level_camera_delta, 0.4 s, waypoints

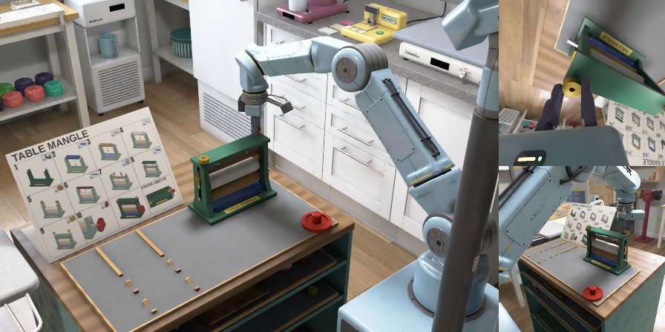R 3 798 1486, 0 100 0, -21 0 -98, 27. Base. Camera 1005, -1 52 85, 100 2 0

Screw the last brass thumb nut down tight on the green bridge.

R491501508500603500473 B500500500
